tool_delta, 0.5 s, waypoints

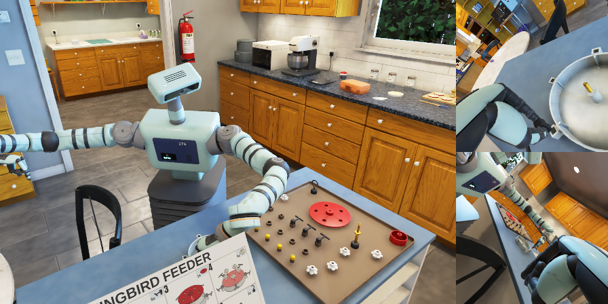R -689 551 910, 42 91 -7, 89 -43 -15, 0, tips 18 37 67, 15 40 105, 5 37 63. L -61 679 650, 0 100 0, 100 0 -5, 3, tips 13 -27 104, 13 -48 105, 6 -38 53. Base. Camera 752, 0 45 89, 100 1 0

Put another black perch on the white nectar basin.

R500500500t501500500i500500500m500500500 L500499505500499500497t501490497i501509497m500500501 B500500500
